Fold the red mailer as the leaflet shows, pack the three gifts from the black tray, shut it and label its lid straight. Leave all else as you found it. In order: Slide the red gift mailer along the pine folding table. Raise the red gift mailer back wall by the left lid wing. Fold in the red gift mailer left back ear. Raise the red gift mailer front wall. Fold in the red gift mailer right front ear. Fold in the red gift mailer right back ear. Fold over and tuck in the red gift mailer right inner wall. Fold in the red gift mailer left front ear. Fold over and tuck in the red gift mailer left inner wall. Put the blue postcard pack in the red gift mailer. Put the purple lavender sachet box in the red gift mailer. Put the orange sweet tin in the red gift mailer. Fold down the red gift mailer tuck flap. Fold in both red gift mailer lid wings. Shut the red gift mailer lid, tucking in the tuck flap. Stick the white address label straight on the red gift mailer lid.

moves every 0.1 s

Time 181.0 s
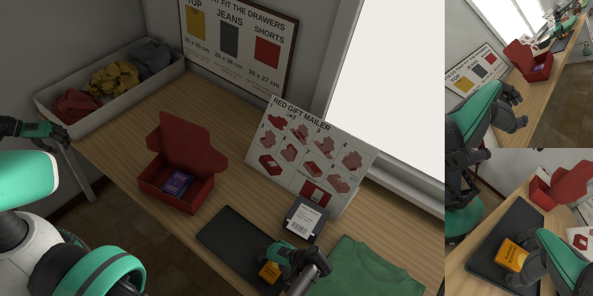C549 R544761354500600501424499565074t515502624i524591626m507591625r490540566l479539560e508705281 L359724444534594507408534482030t515476624i521431625m504431625r488430622l473428609e284650374

R500501500499499500500
hold
hold
Rt501502500i500498500m500497500
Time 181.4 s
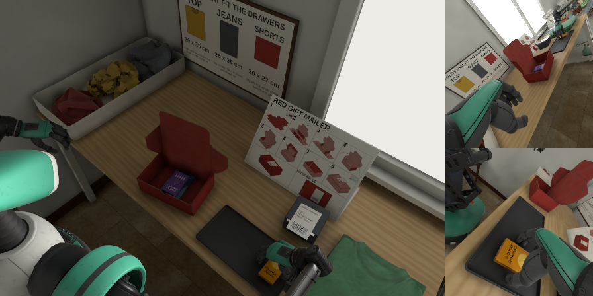C549 R544762354500600500424500565074t515502624i524591626m506591625r490540566l479539560e508705282 L359724444534594507408534482030t515476624i521431625m504431625r488430622l473428609e284650374

Rt501508500i500493500m500492500
Rt500512500i500489500m500488500
Rt500512500i500489500m500488500
Rt500511500i500490500m500490500
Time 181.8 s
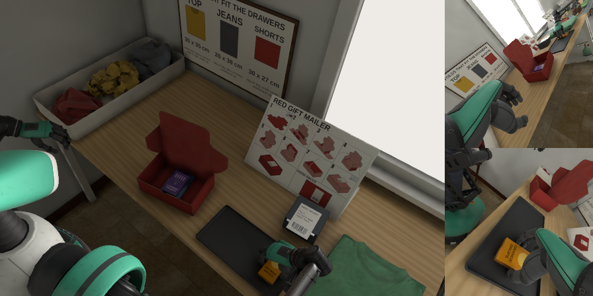C549 R544761354500600500424500565053t515512625i524580626m506580625r490540566l479539560e508705282 L359724444534594507408534482030t515476624i521431625m504431625r488430622l473428609e284650374

Ri500497499m500497499r500500499l500500499
Rt501518498i499494499m500494499r500500497l500500497
R500501500t502527495i499490498m500490497l501500497
R500499500t502526495r500500497
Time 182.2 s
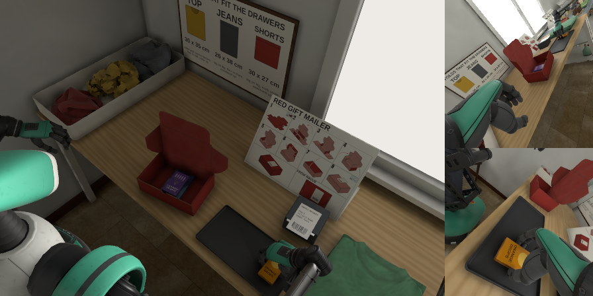C549 R544761354500600500424500565050t515514624i524579625m506579625r490540563l479539557e508705282 L359724444534594507408534482030t515476624i521431625m504431625r488430622l473428609e284650374

R500488500t502527494i499486498m500486497r500500497l501501498
R500476500l501500498
R500468501r500500497l500500498
R500469500l500500498
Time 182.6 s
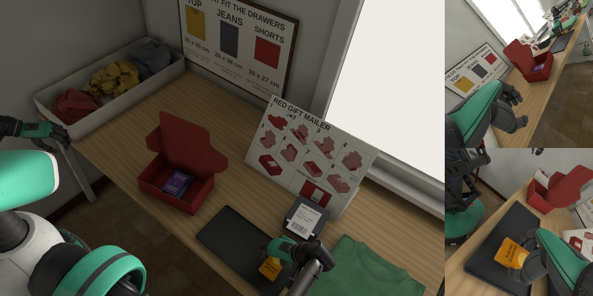C549 R544752354500600500424500565049t515515624i524579625m507579625r490540560l479540554e509703280 L359724444533594507408534482030t515476624i521431625m504431625r488430622l473428609e284650374

R500480500r500501497l500500498
R500492500
Rl500501498
hold
Rr499501499
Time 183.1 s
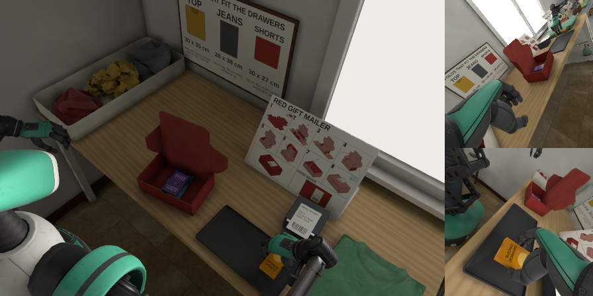C549 R544749354500600500424500565049t515515624i524579625m507579625r490541557l479541551e510701279 L359724445533594507408534482030t515476624i521431625m504431625r488430622l473428609e284650374

hold
hold
R500499501r500501499l500501499
hold
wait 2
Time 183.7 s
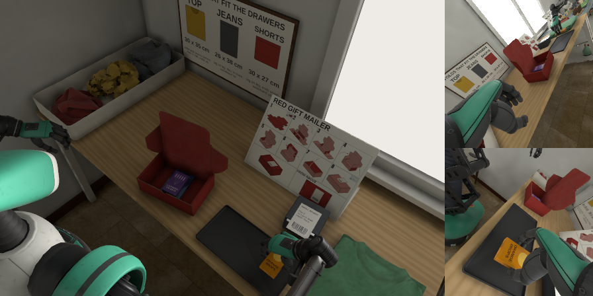C549 R544749354500600500424500565049t515515624i524579625m507579625r490542556l478542551e510701280 L359724445533594507408534482030t515476624i521431625m504431625r488430622l473428609e284650374

R481495510
R462491521501498500500
R452488527501497500500
R451488528500497500500
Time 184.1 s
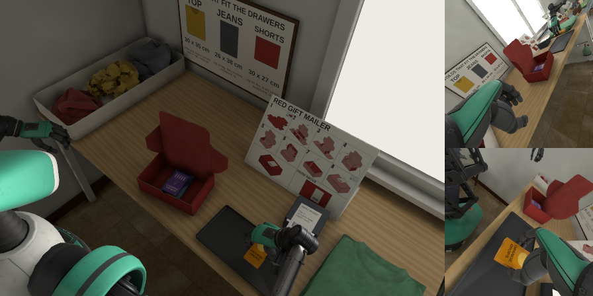C549 R529745362500600500422500563049t515514624i524579625m507579625r490542556l478542551e508703278 L359724444533594507408534482030t515476624i521431625m504431625r488430622l473428609e284650374

R452488528500497500500e498505505
R452489528
R452489528501497501500
R452489528501497501500
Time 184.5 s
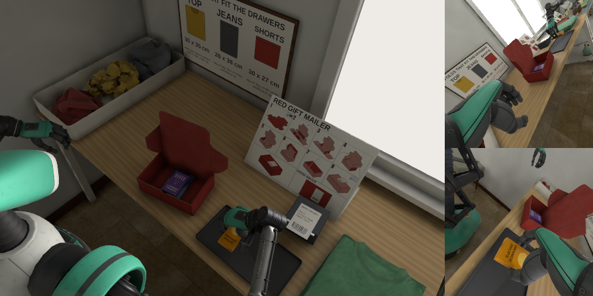C549 R509741373500600500419500559049t515514624i524579625m507579625r490542556l478542551e507706282 L359724444533594507408534482030t515476624i521431625m504431625r488430622l473428609e284650374

R453488529500497501500
R454490531500497501500
R458493535501497500500
R462495540501497500500
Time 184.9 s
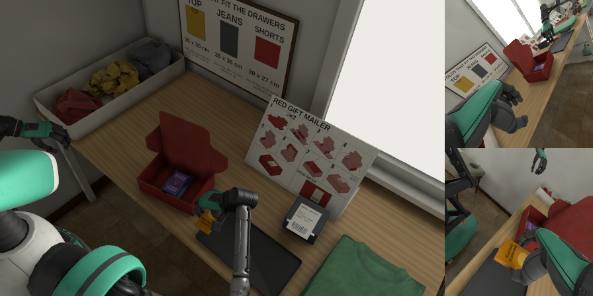C549 R491738386501600500417501556049t515514624i524579625m507579625r490542556l478542551e506711293 L359724444533594507408534482030t515476624i521431625m504431625r488430622l473428609e284650374

R466497545501497500500
R469499547500497501500
R470501548500497500500
R471501548501497500500
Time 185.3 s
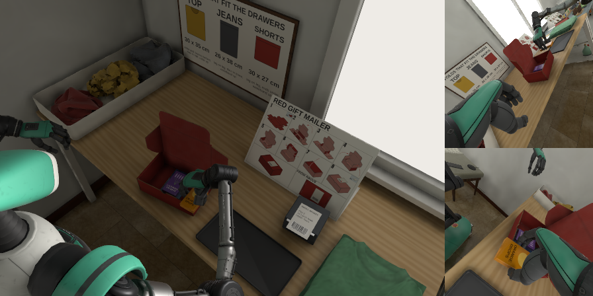C549 R478738405500600499415501552049t515514624i524579625m507579625r490542556l478542551e501713314 L359724445533594507408534482030t515476624i521431625m504431625r488430622l473428609e284650374

R471501548501497500500
R471501547501497500500
R471501547501497500500
R472505545501498500500
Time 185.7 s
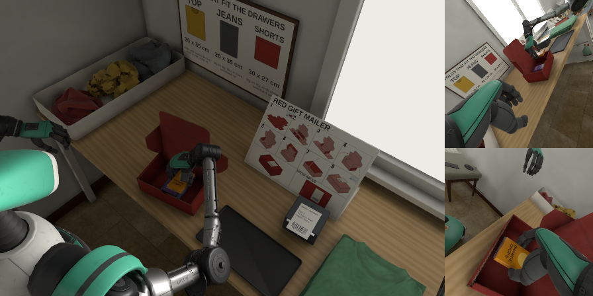C549 R466738424500600499413500549049t515514624i524579625m507579625r490542556l478542551e493711333 L359724445533594507408534482030t515476624i521431625m504431625r488430622l473428609e284650374

R477521535501499500500
R484537521501499500500
R492539508
R497530502t501520497i499490499m499489498r500501500
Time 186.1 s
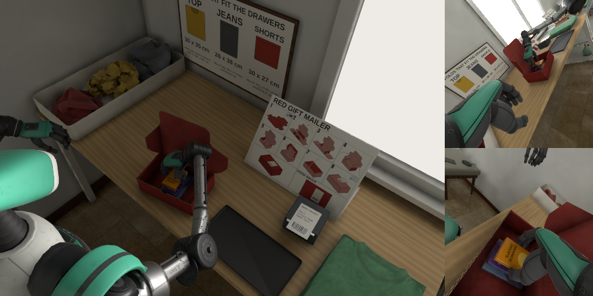C549 R460751433500600500412500547049t515514624i524579625m507579625r490542556l478542551e485710342 L359724445533594507408534482030t515476624i521431625m504431625r488430622l473428609e284650374

R500517499t500507500i500497500m500496500r500501500
Rt500499500i500501500m500501500r500499500
Rt500499500i500501500r500499500
Rt500499500i500502500m500502500
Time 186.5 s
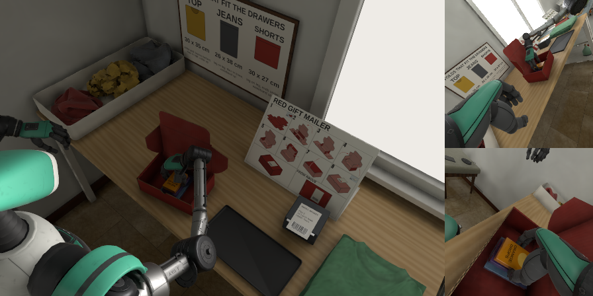C549 R460754432500600500412500548053t515512625i524580625m507581625r490542556l478542551e484711341 L359724445533594507408534482030t515476624i521431625m504431625r488430622l473428609e284650374

R501500500t500499500i500502500m500502500
Rt500495500i500505500m500505500r500500501l500499501
Ri500505500m500506500r500498503l500499503
Rm500503500r500499506l500499503
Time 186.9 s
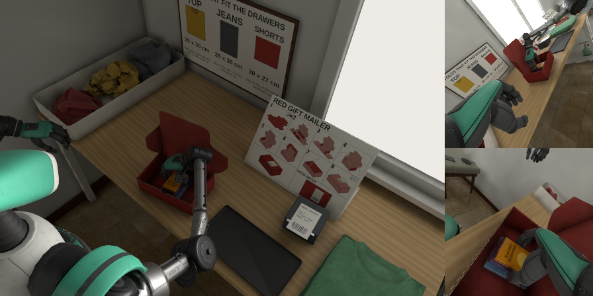C549 R460754433500600500412500548063t515508625i524585625m507586625r490541558l478541552e484711341 L359724445533594507408534482030t515476624i521431625m504431625r488430622l473428609e284650374

Rt500499500r500499504l501499506
R500496499l501500504
R501479499r500500502l500500503
R504461498500501501500l500500502
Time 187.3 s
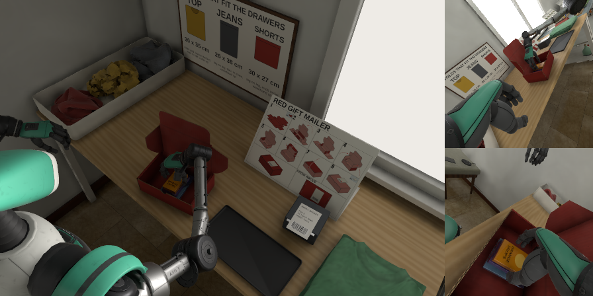C549 R460749432500600500412500548064t515507625i524586625m507586625r490540562l478540557e485711341 L359724445533594507408534482030t515476624i521431625m504431625r488430622l473428609e284650374

R516461493500503504500r500500502
R530474485501505509500r500500502
R541488478501507513500r500500502
R547497474501508515500r500500502l501499501
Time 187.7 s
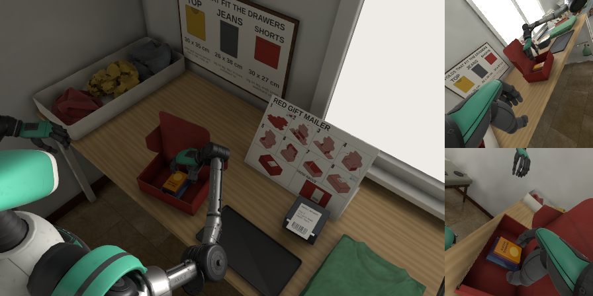C549 R472739426487599502417488554064t515507625i524586625m507586625r490540565l478540559e491711335 L359724445534594507408534482030t515476624i521431625m504431625r488430622l473428609e284650374

R549501473501509515500
R549502473501509515500
R549501473501509514500
R548501473501509514500
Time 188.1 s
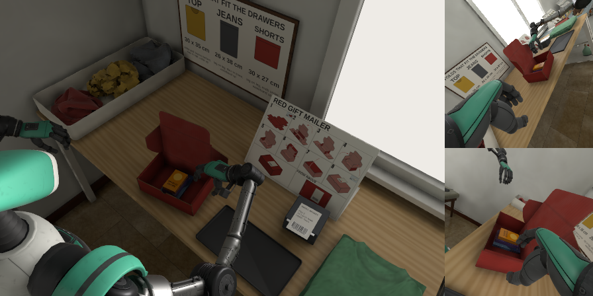C549 R492739415467594507429470564064t515507625i524586625m507586625r490540566l479539559e497713324 L359724445534594507408534482030t515476624i521431625m504431625r488430622l473428609e284650374

R546497474501509515500
R542491475502509515500
R534479478502509515500
R525467481501509515500
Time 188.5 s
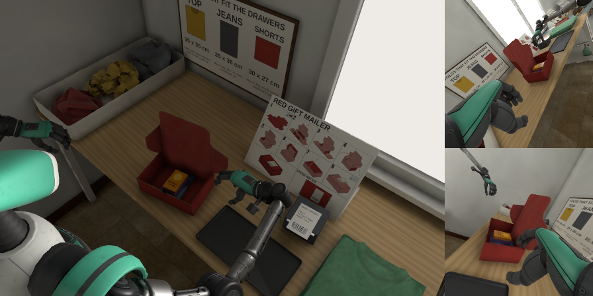C549 R507732406449585515446455571064t515507625i524586625m507586626r490540566l479539559e500713317 L359724445533594507408534482030t515476624i521431625m504431625r488430622l473428609e284650374

R518457484501508515500
R513456486501508514500
R507471492501505509500
R502489497
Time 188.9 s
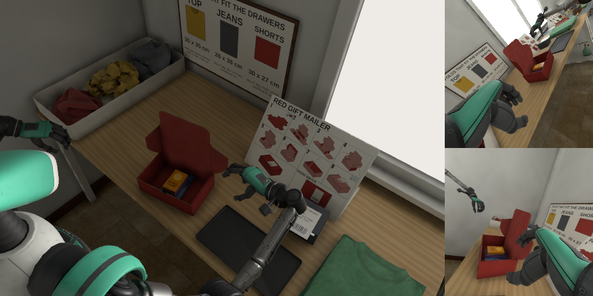C549 R511718402438576521460446574064t515507625i524586625m507586625r490540566l479539559e502712312 L359724444534594507408534482030t515476624i521431625m504431625r488430622l473428609e284650374

hold
hold
hold
hold
Lt500504501i500494501m500498500r500501500
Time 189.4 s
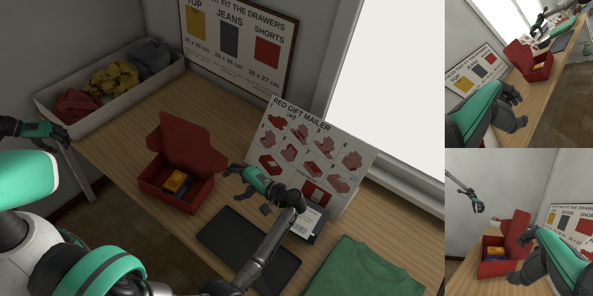C549 R511718402438576521460446574064t515507625i524586625m507586625r490540566l479539559e502712312 L359724444533594507408534482030t515476624i521431625m504431625r488430622l473428609e284650374

Lt500515502i501483503m500488502r500513493l501505499
Lt500527501i502471501m501476502r501526476l504521489
Lt500530498i502472498m502469500r502528456l507533468
Lt500521497i502482496m502475498r501515459l505525459
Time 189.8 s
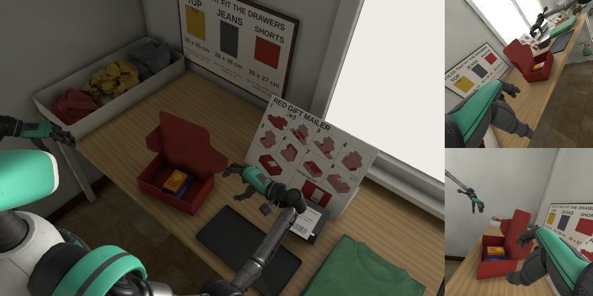C549 R511718402438576521460446574064t515507625i524586625m507586626r490540566l479539559e502712312 L359724445533594507408534482090t515505625i523399626m505402627r489461585l478458587e284650374

Lt500511497r501502475l502510468
Lr500499489
Lr500500495l501500495
Lr500499497
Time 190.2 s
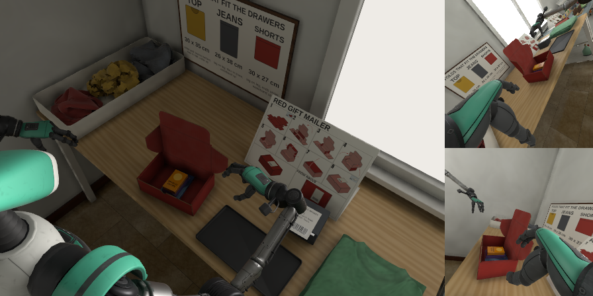C549 R511718402438576521460446574064t515507625i524586625m507586625r490540566l479539559e502712312 L359724445533594507408534482096t515512623i524394624m506393626r490460568l479462563e284650374

R500496502501502503500t500504500i500495500m500495500 L505501499498498500500t500490502i500508501m500505500r501499498l500499496
R500488506501505509500t500510500i500489500m500489500 L515502497494495500500t500485502i500513501m500511500e501506505
R500482510501508514500t500511500i500488500m500488500 L524504495490492500500t500485501i500514501m500511500l500499498e501508507
R501480512502509515500t500511500i500495500m500494500 L527505494489491500500t500490500i500511500m500511500e502508509
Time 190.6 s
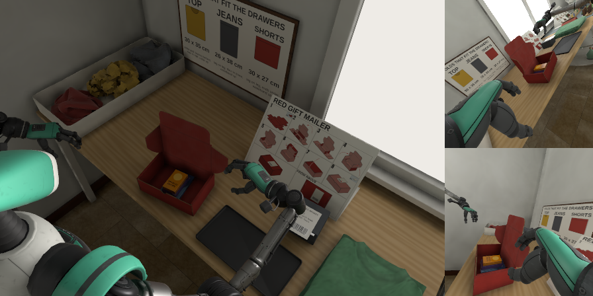C549 R510713405430566527474441576043t515517625i524575625m507575626r490540566l479539559e501714313 L366725443533594500410532471075t515497625i524409626m506404626r490459566l479461560e285652376

R500481513502509515500t500503500i500495500m500495500 L527505494489491501500t500491500i500511500m500512500e502506509
R499483514502509515500t500503500 L527505494489491501500t500488500i500510500m500512500
R498485515502510516500t500502499i500498499m500498499e491508500 L527504494489490500500t500489500i500510500m500512500
R496487516502510516500t501511498i499495499m499494498r500500498l500500499e489510500 L526505495489490500500t500498500i500505500m500505500
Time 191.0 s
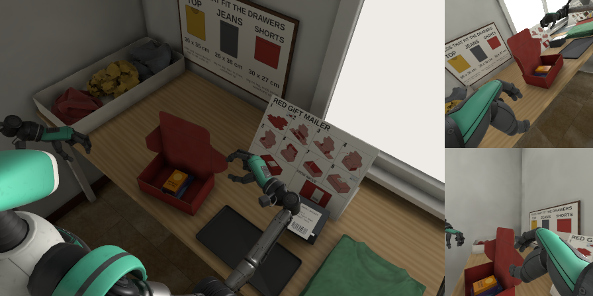C549 R509705411422549538497436577035t515522624i524572625m507571625r490540566l479539559e498716314 L377727440533594489414525455049t515484625i524422626m506419626r490459566l479461560e286654381

R494490518502509516500t500502500i500499500m500499500r500500501l500500501 L526505494489491501500t500498500i500503500m500505500
R493494520502509515500t500506499i500497500m500497500r500500499l500500499 L526506494488491501500t500500499i500502499m500502499
R492496521502510515500t499496501i500502501m500503501r500500501l500500501 L527505494489491500500t501487498i499508499m500507498r500500498l500499498
R491497521502510515500 L527505494489490500500t500498500i500501500m500502500r499500500l500499500
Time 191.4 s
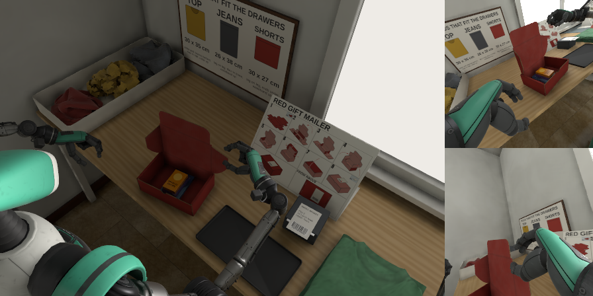C549 R506702420419531550521436574030t515525624i524570625m506570625r490540565l479539559e492721315 L388730438535591479421516441037t516479624i523428625m506425624r490459565l479461559e289658387

R490497521502509515500 L527505494489490500500t500490499i500504500m500506500r500500499l500500499
R490497522502509515500 L526505495489490500500t499504501i501496501m500499501r500500501l500500501
R490497522502510516500 L526505495488491501500i500497500
R490497522502510516500e479510505 L526505494488490501500
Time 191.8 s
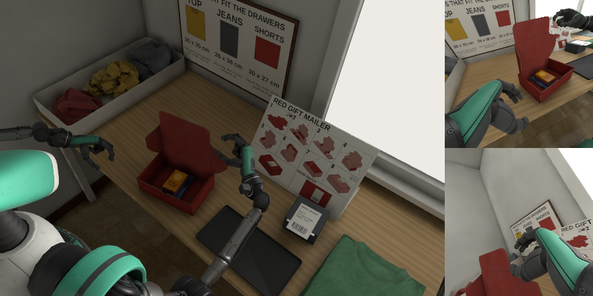C549 R502699429421511561544442568034t515523625i524571626m506571625r490540566l479539560e483726318 L399732435537587468429505429041t515481625i524425625m506425625r490459566l479461559e292667393

R492498518501508512500e486507502 L526505495489490501500
R495499510501504506500e493503501 L526505494489490500500
L526505495489490500500
L526505494489490501500
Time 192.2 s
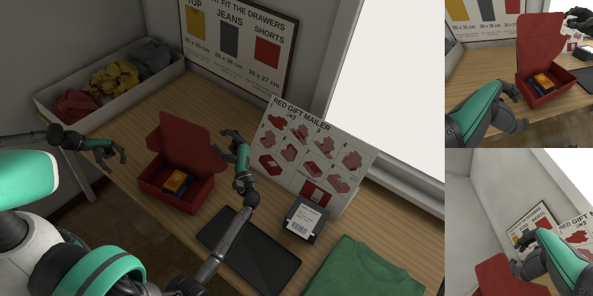C549 R500699433424504565552445565034t515523625i524571626m506571625r490540566l479539560e479728319 L410734433542582460440492420042t515482625i523424625m506424625r490459566l478461560e297678397

L526507494489491501500
L525508493490491500500
L522513493492493500500
L517519494
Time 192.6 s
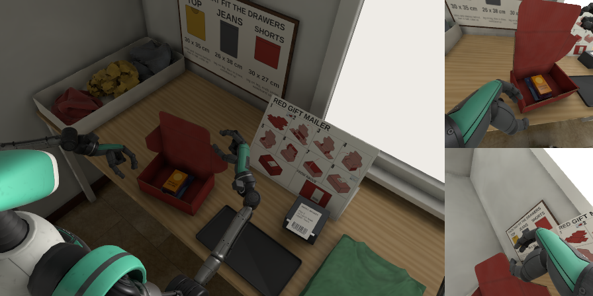C549 R500699433424504565552445565034t515523625i524571626m506571625r490540566l479539560e479728319 L420738430546576455449481416042t515482625i523424625m506424625r490459566l478461560e304688401

L511523495499499500500
L505523497
L501517498
L500509499
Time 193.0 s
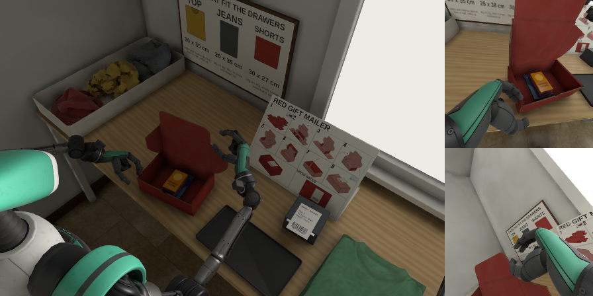C549 R500699433424504565552445565034t515523625i524571626m506571625r490540566l479539560e479728319 L422745429547576455449482416042t515482625i524425625m506424625r490459566l478461560e307693401

L499506499
hold
Li499498501
hold
Li499496501
R500500501 Li498496501
L499505498i498496501
Li498495501
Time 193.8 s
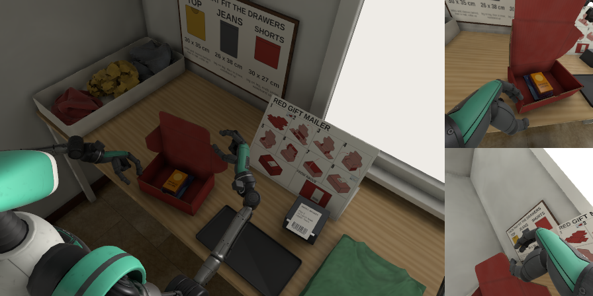C549 R500699433424504565552445565034t515523625i524571626m506571625r490540566l479539560e479728319 L422745429548576456449483416042t515482625i524426625m506424625r490459566l478461560e307693401

hold
hold
R491499507t500503500i500498500m500499500e501500499 Li498495501
R481499513t501508499i500496499m500497499r500500499l500500499e500500499 Li498494501
R475500516t500502500i500497500m500498500r499500500e498501501
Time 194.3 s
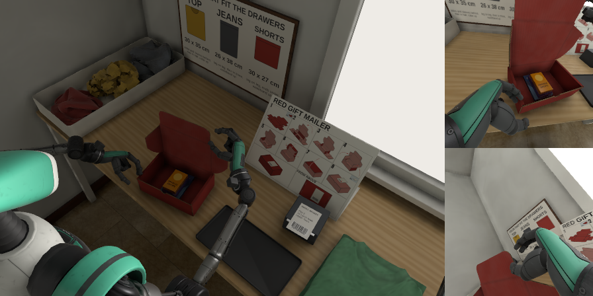C549 R495699436424504564552445565027t515527624i523568625m506569625r490540566l479539560e479727319 L422745429548576456449483416042t515482625i523425626m506424625r490459566l479461560e307693401

R477500515i500499500m500498500e497501502
R485500510r500500501e499500502 Li499494500
Rt500499500
R500500501 Li499493500
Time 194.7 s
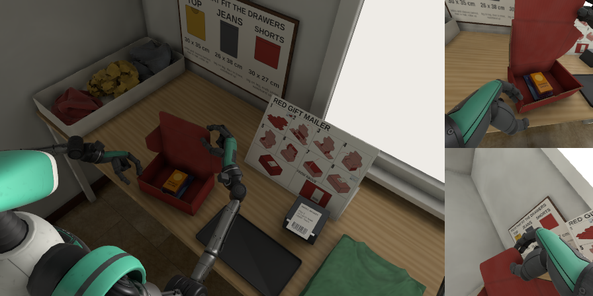C549 R490698439424504565552445565028t515525624i524568625m506568625r490540566l478539559e479728320 L422745429548576456449483416042t515482625i524425625m506424625r490459566l478461560e307693401

Rt500503500i500497500m500498500
Rt500505500i500495500m500496500
Rt500505500i500495500m500496500
Rt500505500i500494500m500495500
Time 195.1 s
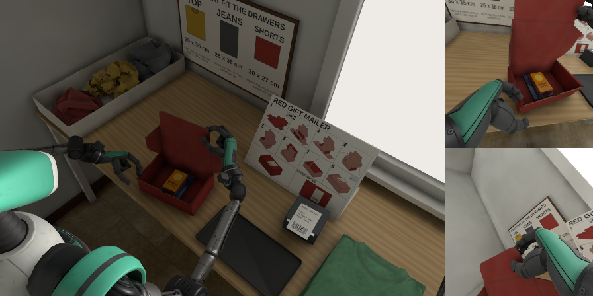C549 R490698439424504565552445565019t515530624i524563626m506564625r490540566l478539559e479728320 L422745429548576456449483416042t515482625i524425625m506424625r490459566l478461560e307693401

Rt500504500i500494500m500495500
Rt500504500i500494500m500495500 Li499493501
Rt500505500i500494500m500495500
Rt500503500i500497500m500495500
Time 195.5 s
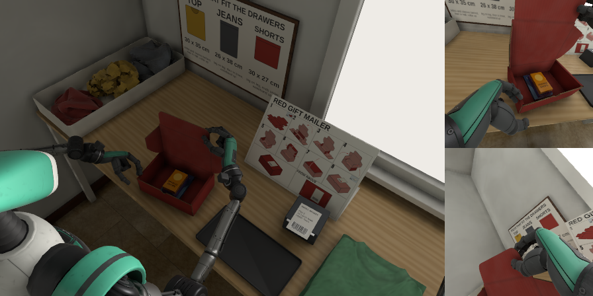C549 R490698439424504565552445565009t515534625i524558626m506558625r490540566l478539559e479728320 L422745429548576456449483416042t515482625i524425625m506424625r490459566l478461560e307693401

Rt500500499i500499499m500495500
Rm500495500
Rm500495500
Rt500510497i499494498m500498498r500500499 Li499492502
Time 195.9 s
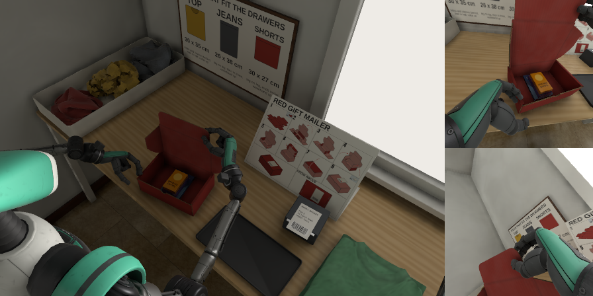C549 R490698439424504564552445565007t515533624i524558625m506552625r490540566l478539559e479728320 L422745429548576456449483416042t515482625i524425625m506424625r490459566l478461560e307693401

Rt502525491i497487495m499492494r500500497l501500498
Rt504537482i496480492m499487491
Rt504537480i496478490m499487492r500500497l501501497
R501500500506499497500m500490494r500500497e498499505 Li499491500
